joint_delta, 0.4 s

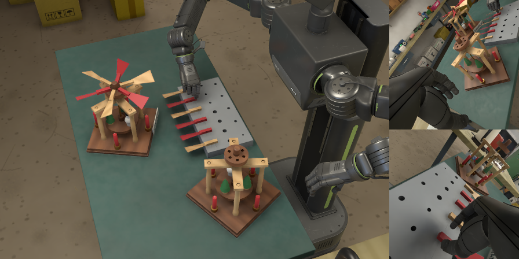R joints 83 74 -99 125 107 -51 -49, 366 -190 66, 0 0 -100, 0 100 0, 12, tips 13 22 105, 12 57 106, 6 36 63, -9 34 55, -18 33 50. L joints 72 137 -60 128 136 -67 -44, 235 422 263, 0 0 -100, -82 58 0, 36, tips 12 -15 104, 18 -63 105, 3 -64 105, -10 -64 102, -23 -66 92. Torso joints 664. Base. Camera 739 935 1233, -21 -62 -75, -94 33 -1

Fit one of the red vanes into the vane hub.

R475491489492474524495488t500508500i502487499m500500500r500500500l500500500 L500500500500500500500501t500500500i500500500m500500500r500499500 B500500500
